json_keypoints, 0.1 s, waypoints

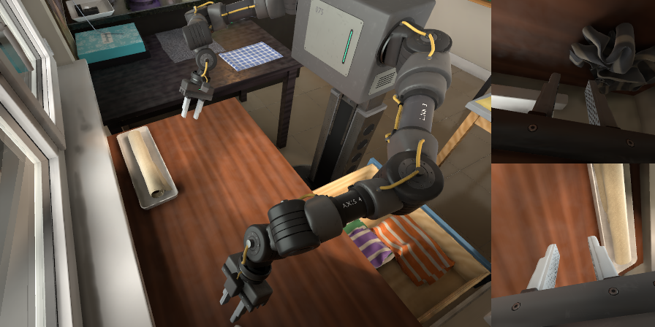R 560 -202 952, 50 16 -85, 87 -4 50, 39. L 739 446 920, 52 13 -85, -7 99 11, 35. Camera 783 602 1606, -32 -57 -76, -86 51 -1
{"right": {"points": [499.6, -220.9, 1053.8, 533.8, -201.0, 936.7, 585.3, -203.2, 966.4]}, "left": {"points": [676.9, 430.6, 1021.4, 737.0, 473.2, 922.7, 740.9, 418.7, 916.9]}}

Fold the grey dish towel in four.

{"right": {"points": [500.2, -221.4, 1054.1, 534.4, -201.5, 937.0, 585.8, -203.7, 966.7]}, "left": {"points": [696.8, 435.8, 1020.9, 755.5, 478.6, 921.5, 763.4, 424.4, 918.0]}}
